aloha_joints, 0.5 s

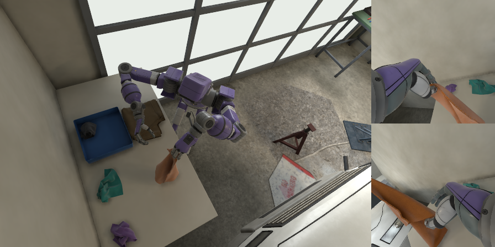R joints 135 91 -107 136 43 -17 127, 485 -173 281, 31 91 -28, 95 -32 -1, 44, tips 16 17 125, 21 77 125, 4 76 125, -13 77 122. L joints 145 22 -64 79 72 -82 40, 596 5 502, 29 -19 -94, -89 30 -34, 0, tips 14 -43 122, 20 -56 125, 4 -56 124, -13 -52 122. Torso joints 370. Base. Camera 955 26 1469, -48 -2 -87, -31 94 15
[2.528, 0.382, -1.109, 1.371, 1.262, -1.434, 0.700, 0.00, 0.014, -0.043, 0.122, 0.020, -0.056, 0.125, 0.004, -0.056, 0.124, -0.013, -0.052, 0.122, 2.357, 1.583, -1.860, 2.373, 0.747, -0.290, 2.223, 0.46, 0.016, 0.017, 0.125, 0.021, 0.077, 0.125, 0.004, 0.076, 0.125, -0.013, 0.077, 0.122, 0.370, 0.000, 0.000, 0.000]

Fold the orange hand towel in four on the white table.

[2.534, 0.383, -1.115, 1.369, 1.267, -1.431, 0.700, 0.00, 0.018, -0.061, 0.114, 0.020, -0.042, 0.119, 0.004, -0.050, 0.122, -0.013, -0.052, 0.122, 2.300, 1.334, -1.656, 2.496, 0.580, -0.739, 2.534, 0.44, 0.015, 0.018, 0.125, 0.021, 0.075, 0.125, 0.004, 0.075, 0.125, -0.013, 0.076, 0.122, 0.369, 0.000, 0.000, 0.000]
